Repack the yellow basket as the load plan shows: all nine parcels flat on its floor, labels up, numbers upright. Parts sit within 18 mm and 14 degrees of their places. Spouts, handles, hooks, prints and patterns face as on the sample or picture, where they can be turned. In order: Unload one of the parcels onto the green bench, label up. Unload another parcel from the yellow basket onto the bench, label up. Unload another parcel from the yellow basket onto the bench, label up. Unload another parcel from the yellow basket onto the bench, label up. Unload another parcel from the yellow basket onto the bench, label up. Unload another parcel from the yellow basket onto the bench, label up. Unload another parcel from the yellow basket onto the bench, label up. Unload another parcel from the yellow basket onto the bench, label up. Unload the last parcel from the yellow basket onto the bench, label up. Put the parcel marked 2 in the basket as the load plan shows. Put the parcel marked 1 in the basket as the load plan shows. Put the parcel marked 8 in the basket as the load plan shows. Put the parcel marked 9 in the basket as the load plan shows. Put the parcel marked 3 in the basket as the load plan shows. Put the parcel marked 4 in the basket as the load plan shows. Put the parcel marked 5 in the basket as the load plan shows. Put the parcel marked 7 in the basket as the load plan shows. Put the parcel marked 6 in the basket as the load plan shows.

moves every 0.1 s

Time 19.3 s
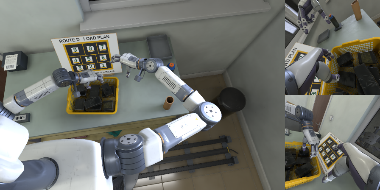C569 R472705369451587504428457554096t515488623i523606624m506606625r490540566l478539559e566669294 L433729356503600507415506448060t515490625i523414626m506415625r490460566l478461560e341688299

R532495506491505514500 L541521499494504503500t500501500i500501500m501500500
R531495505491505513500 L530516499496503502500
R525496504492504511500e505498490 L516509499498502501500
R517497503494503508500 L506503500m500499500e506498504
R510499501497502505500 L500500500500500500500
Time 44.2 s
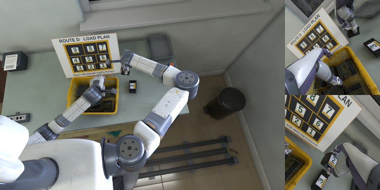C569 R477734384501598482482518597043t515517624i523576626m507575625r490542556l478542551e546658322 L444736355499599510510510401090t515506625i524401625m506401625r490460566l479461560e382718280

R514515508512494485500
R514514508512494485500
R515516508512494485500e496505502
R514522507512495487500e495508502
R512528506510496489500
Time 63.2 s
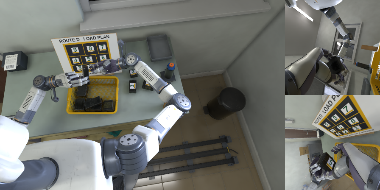C569 R438699364414492449459571558077t515501624i524593625m506593625r490540566l479539560e543688310 L427702352585526546450568553053t516489624i524421625m506421625r490457556l478458550e344712271

hold
R499500500t500505500i500493500m500495500
R490500495499500501500
R481500491498499501500t500505500i500493500m500495500
R481499490498499501500t500505500i500494500m500495500
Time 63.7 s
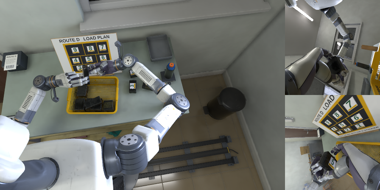C569 R433699361415490449458572556066t515506624i524586625m506588625r490540566l479539560e542689311 L427702352585526546450568553053t516489624i524421625m506421625r490457556l478458550e344712271

R486498493498500501500t500505500i500494500m500495500 L500500500
R492499496t500505500i500499500m500495500
Rt500505500m500495500
R500500499t500505500m500495500
Rt500504500m501500500
Rt500504500i500497501m500497500 Lm499515496
Rt501514499i499492500m500492499r500500498l500500498
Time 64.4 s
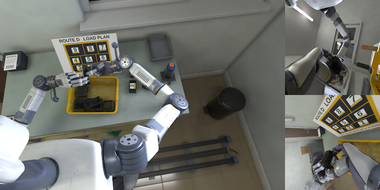C569 R430699360415489449458572555056t515512624i524584625m506584626r490540566l479539560e540690311 L427702352585526546450568553053t515489624i524421625m506421625r490457556l478458550e344712271

Rt501523496i499486499m499486497r500500497l501500497
Rt501525495i499486498m500486496
Rt501526495i499485498m500485496r500500497l501501497
Rm500485497r500500497
Rl500500498 Lt501480498i499510499m500512497
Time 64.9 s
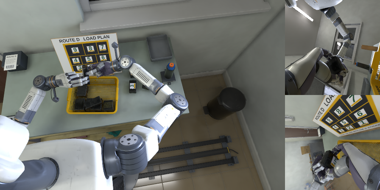C569 R430699360415489449458572555053t515514624i524582625m506582625r490540561l479540555e540690311 L427702352585526546450568553053t515489624i524421625m506421625r490457556l478458550e344712271

R500499500r500500497l500500498 L500499500t500493500i500503500m500504499
R500497500 L500498500t500501500i500499500m500499500
R500496500t502526495r500501497l500501498 L500497500t500503500i500497500m500497500
R502497500 L499497499t500505500i500495500m500495500
R510500504501500499500 L491496495t500508500i500490500m500490500r500502504l500501504
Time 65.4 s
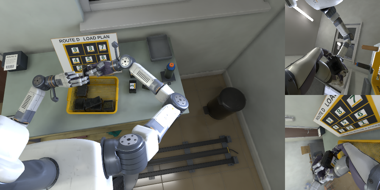C569 R430698360415489449458572555053t515514624i524582625m506582625r490540558l479541553e541690311 L427701352585526546450568553060t515493624i524417626m506418625r490457556l478458550e343712271

R520504508502499497500r500501498l500501498 L482496491499500502500t500504500i500493500m500492500r500501504l500501503e483493491
R524508505505498492500 L481502494496499507500t500501500m500496500r500502507l501502506
R524511499508497487500 L486509500493497513500l500500503
R523513495510496485500r499502499 L492514504492496516500t500499500r500500504l500500503
R523513494510496484500 L494516505492495517500t500499500r500500502l500500502
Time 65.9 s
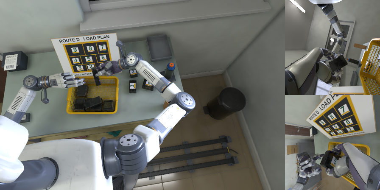C569 R442703361416509446467572562053t515514624i524582625m506582625r490542556l478542551e547684310 L419704351577543547438564545071t515496625i524411626m506411625r490459563l478460556e333706269

R522512494510496484500 L495516505492495516500r500500502
R522512494510496484500 L494516506492495516500
R521513493510496484500 L494516506492496516500r500500501l501500501e485479513
R521513493511496483500 L495516506491496517500r500500501e487478515
R521513494511496484500 L495516506491495517500
